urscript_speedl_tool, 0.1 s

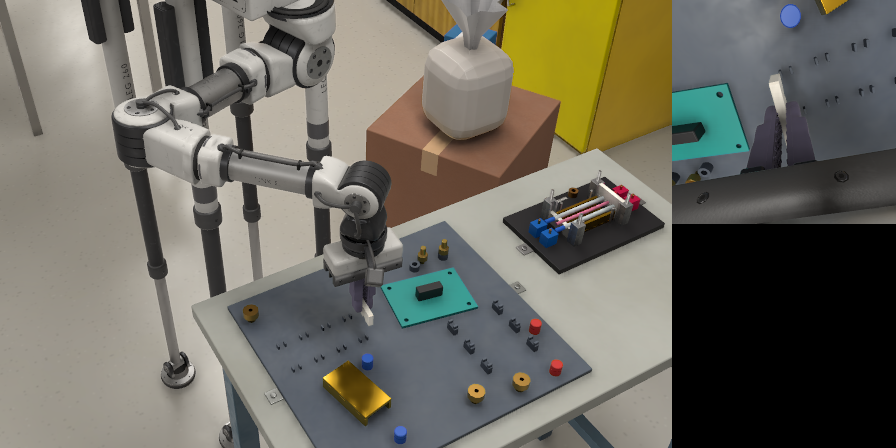R 37 975 917, 0 100 -2, -92 0 -38, 7. Base. Camera 1038, 0 66 75, 100 0 0

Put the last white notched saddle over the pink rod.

speedl(in_tool([-0.040, -0.239, -0.027, 0.02, 0.03, -0.07]), a=5)
rq_move(255)
set_base([0.000, 0.000, 0.00])
